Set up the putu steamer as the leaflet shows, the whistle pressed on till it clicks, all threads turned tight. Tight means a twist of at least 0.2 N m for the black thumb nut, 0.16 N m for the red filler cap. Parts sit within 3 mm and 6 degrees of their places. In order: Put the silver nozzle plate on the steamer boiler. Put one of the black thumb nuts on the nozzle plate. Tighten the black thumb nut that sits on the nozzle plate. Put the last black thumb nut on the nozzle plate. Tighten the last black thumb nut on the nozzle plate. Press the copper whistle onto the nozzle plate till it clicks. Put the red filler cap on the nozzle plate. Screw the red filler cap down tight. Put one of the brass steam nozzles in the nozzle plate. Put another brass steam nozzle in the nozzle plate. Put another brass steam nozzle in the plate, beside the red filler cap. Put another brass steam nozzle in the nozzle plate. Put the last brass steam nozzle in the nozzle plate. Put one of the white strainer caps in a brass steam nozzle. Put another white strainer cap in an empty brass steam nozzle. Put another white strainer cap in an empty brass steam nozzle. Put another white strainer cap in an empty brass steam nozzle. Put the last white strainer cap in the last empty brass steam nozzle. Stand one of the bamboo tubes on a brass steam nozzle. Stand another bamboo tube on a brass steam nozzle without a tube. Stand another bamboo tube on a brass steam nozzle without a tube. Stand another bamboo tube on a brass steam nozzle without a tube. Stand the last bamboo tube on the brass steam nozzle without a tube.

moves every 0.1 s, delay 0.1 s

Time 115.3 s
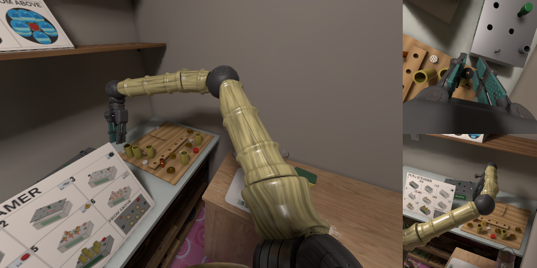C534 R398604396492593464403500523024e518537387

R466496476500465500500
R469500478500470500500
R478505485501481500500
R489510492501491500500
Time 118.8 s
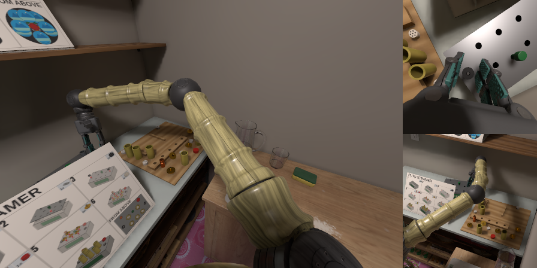C534 R380610384516593467407502462036e488545379

R499501501505500502500
R498502502510500505500
R499502503514500507500
R499502504516500508500
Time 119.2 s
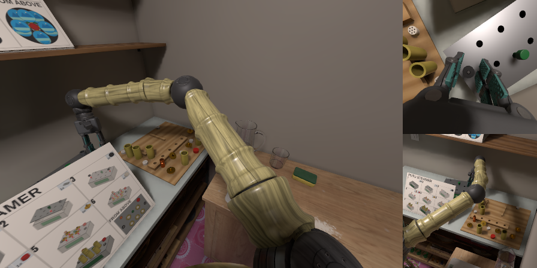C534 R379611385512596474407502462036e489542379

R499502504516500507500
R498502503514500507500e512485499
R499502502509500505500
R500500501504500502500
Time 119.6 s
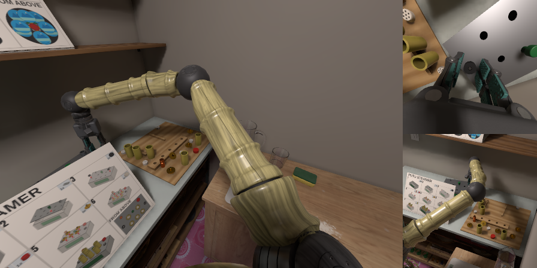C534 R379612387501600498407500462036e496533379

hold
hold
hold
hold
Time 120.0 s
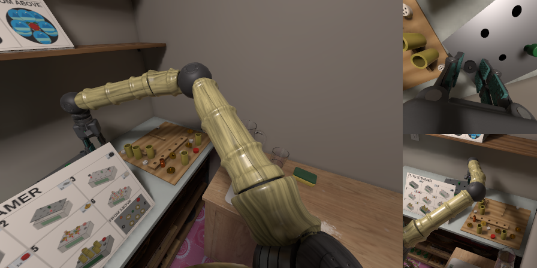C534 R379612387500600500407500462036e496533379

hold
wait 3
R500500500500494500500
R500500500500487500500
R500500499500476500500e502508504
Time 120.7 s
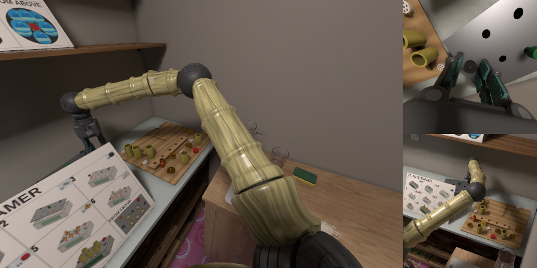C534 R379612387500600500410500456036e496533379

R500499499500465500500
R500500500500460500500
R499499500500460501500e502511505
R500500499500467501500
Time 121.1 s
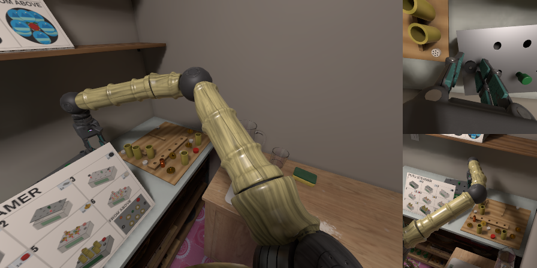C534 R379612387500600500451500413036e497538381

R500501499500477500500
R500500500500488500500
R500499499500496500500
hold
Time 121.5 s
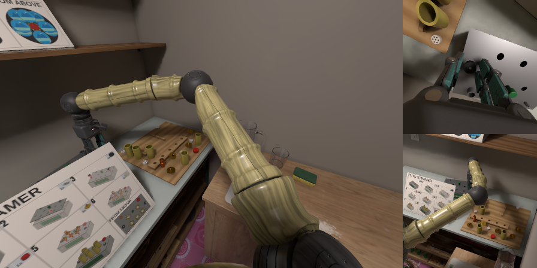C534 R379612387500600500471500404036e497539382

R500500500500500500482
hold
hold
hold
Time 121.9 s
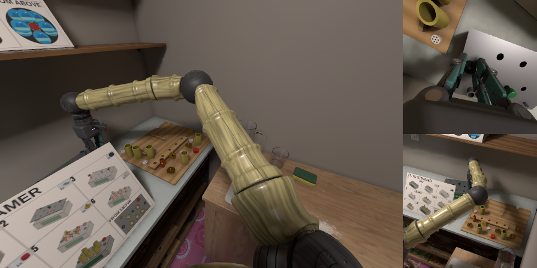C534 R379612387500600500471500404023e497539382

R500500500500502500500
R500500500500518500494e499497499
R500500500500538499500e499493497
R500500500500548499500
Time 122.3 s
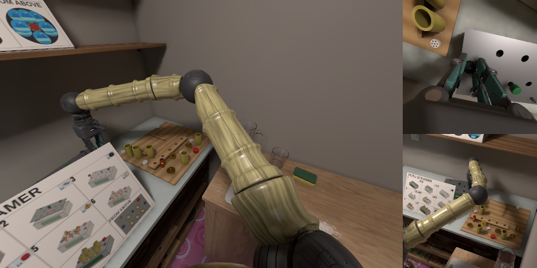C534 R379612387500600500453500412023e497539382

R500500500500550499500e498487494
R500500500500551499500
R500500500500552499500e497487493
R500500500500553499500
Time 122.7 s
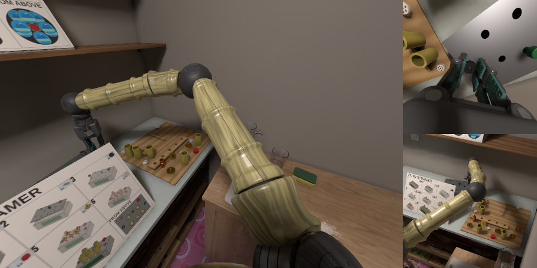C534 R379613387499600500402499479023e496532379

R500500500500553499500e495485491
R500500500500554498500
R500500501500554498500e493484489
R500500501500553499500
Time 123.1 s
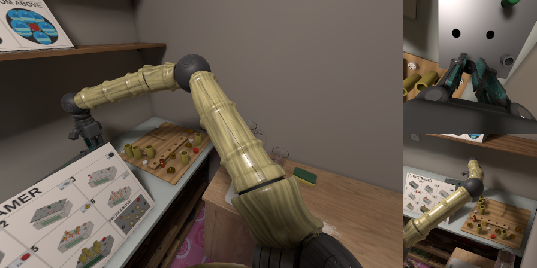C534 R379613387499600500418500557023e494525375

R500499501500553499500e493484488
R500499501500553499500
R500499501500553499500e492483486
R500499501500553499500
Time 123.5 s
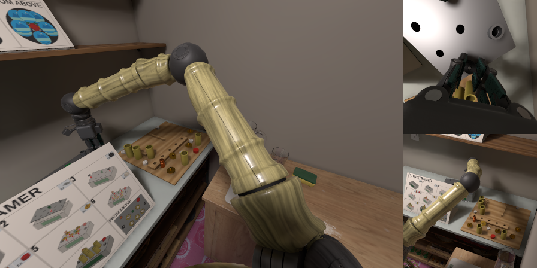C534 R379612387499600500475500597023e492519370

R500499501500554499500e489483483
R500499501500554499500
R500499501500553499500e488483481
R500499501500553499500
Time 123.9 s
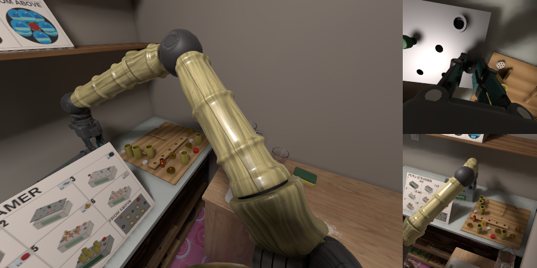C534 R379612386499600500561501579023e487510361

R500499501500553499500e486483479
R500499501501553499500
R500499501501553499500e484485476
R500499501500553499500
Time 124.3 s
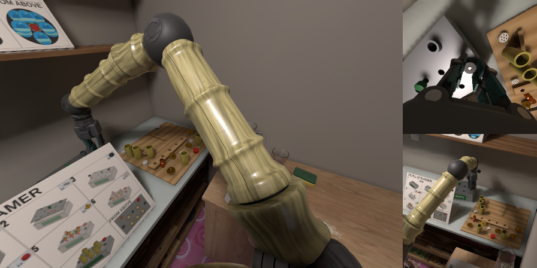C534 R379613386499600500600501510023e481503352

R500499502500553499500
R500499502501553498500e481488472
R500499502501554498500
R500499502500553499500
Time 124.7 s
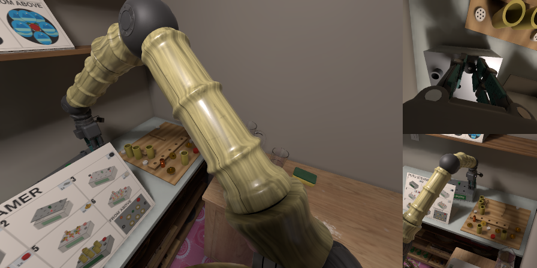C534 R379613386500600499575500434023e473498341

R500498502501553499500e480493470
R500498502501553499500
R500498502501553499500
R500498502501539499500
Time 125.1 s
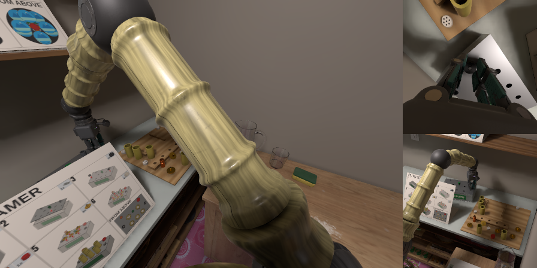C534 R379613386499600499514499401023e467496331

R500498502501517499500
R500498502501504500500
hold
R500500500500500500500
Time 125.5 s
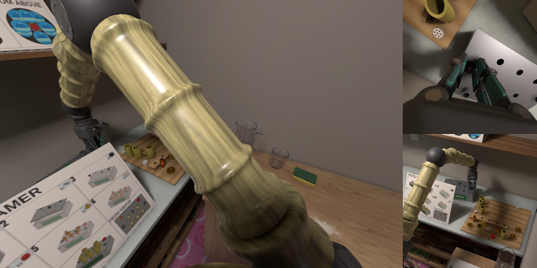C534 R379613386500600499488499401023e462496325

hold
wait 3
R500500500500500500500
hold
hold
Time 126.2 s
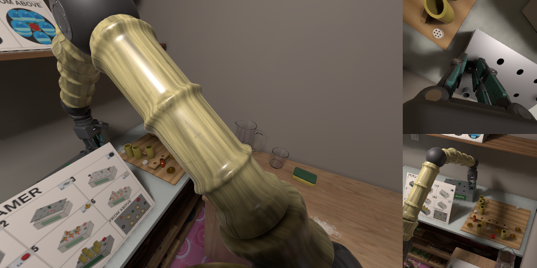C534 R379613386500600499487499401023e462496325

hold
R500500500500499500512
R500499501
R500498502501498500500
hold
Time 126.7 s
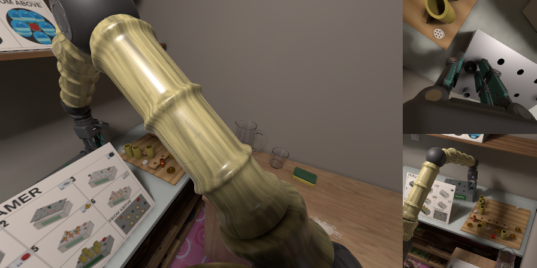C534 R379612387500600500488500401035e462496325

R500499499500497500500
R500500499500491500500
R500501500500481500500
R500500500500466500500
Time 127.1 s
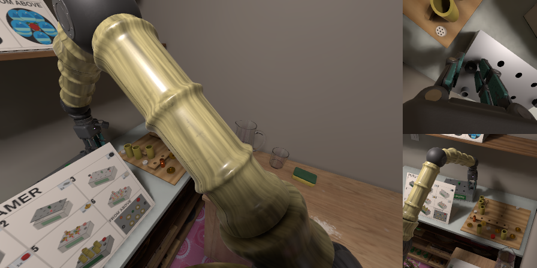C534 R379612387500600500504500400035e464496327

R500500500500454500500e519503526
R500500500500450500500
R500500500500450500500
R500499499500449500500e519507528
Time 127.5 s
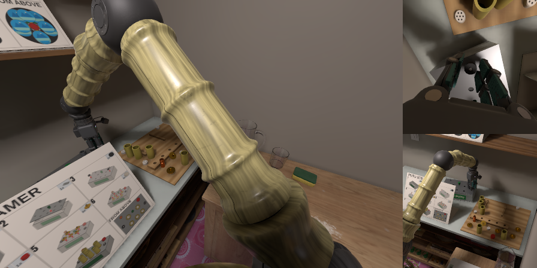C534 R379612387500600500562500422035e469497335

R500500499499449500500
R501501500499449500500
R500500500500450500500e517512525
R499500499500449500500
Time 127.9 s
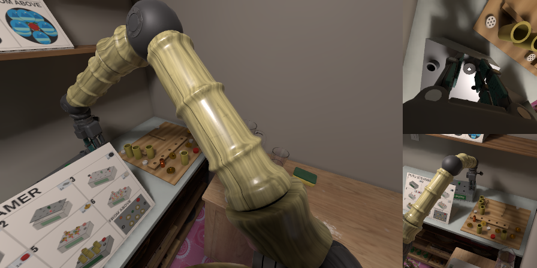C534 R379612387500600500599500489035e477500346

R500500499500449501500
R500500500499450501500e515514523
R500499499500449500500
R500501499500449500500e512517521
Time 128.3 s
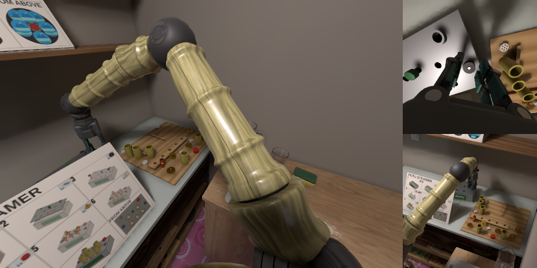C534 R379612387500600500572500569035e485508359

R500501499500450500500
R500500500500450500500
R500499500500450500500e510518517
R500500499500449500500
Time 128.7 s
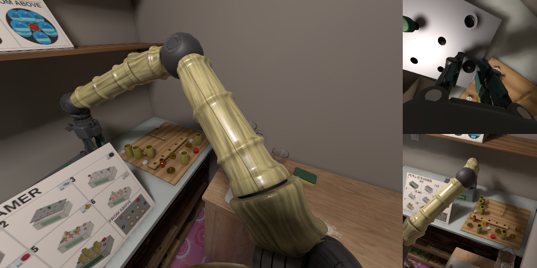C534 R379612387500600500503500600035e490516367

R500501500499449501500
R500500500500449501500e508518515
R500500499500450500500
R500500499500450500500
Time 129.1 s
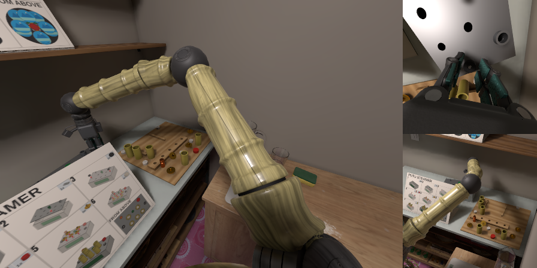C534 R379612387500600500439500579035e493521372

R499500500500449500500e505517511
R499500499500449501500
R500501500500449501500
R500500500500449500500e504516509
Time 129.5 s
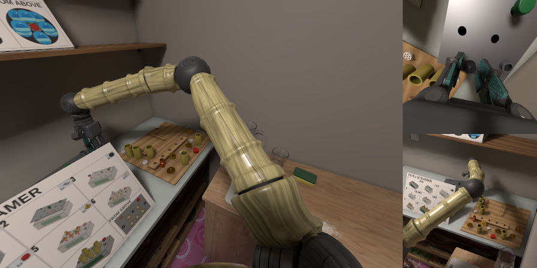C534 R379613387500600500400500504035e495529377

R500500499500449500500
R500501500500450500500e504515507
R500500499500449500500
R500500499500449501500e504514507
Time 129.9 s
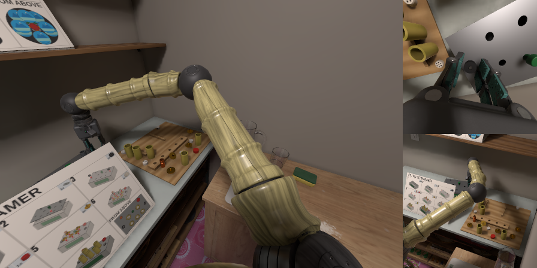C534 R379612387500600500420500440035e496534380

R500499499500454501500
R500501500500466500500
R499500500500480500500
R500500499500491500500
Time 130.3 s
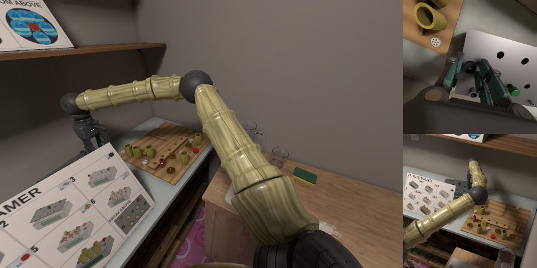C534 R379613387500600500470500405035e497539382

hold
hold
R499500500500501500483
hold
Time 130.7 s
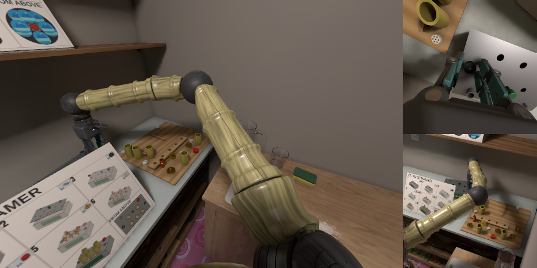C534 R379613387500600500472500404035e497539382

hold
hold
R500500500500506500500e501502501
R500500500500525500492
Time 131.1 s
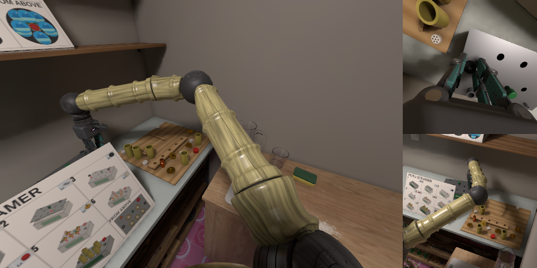C534 R379613387500600500468500405024e497540382

R500500500500543500500e499491496
R500500500500550499500
R500500500500551499500e497488494
R500500500500552499500
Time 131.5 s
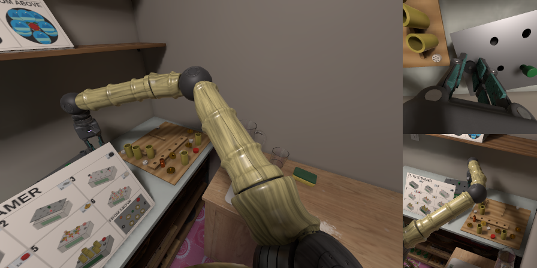C534 R379613387500600500420500440024e496536380

R500499500500553499500e497485492
R500499500500553499500
R500499500500553499500e496485491
R500499500500553499500
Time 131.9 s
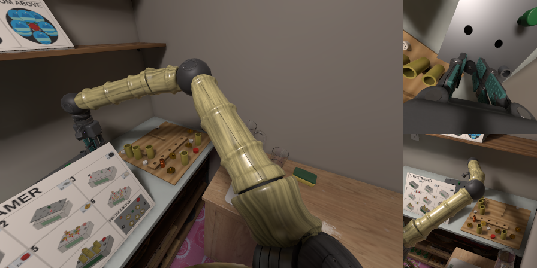C534 R379613387499600500404499527024e495528377

R500499500500553499500e493484489
R500499500500553499500
R500499500500553499500e492483488
R500499500500553498500
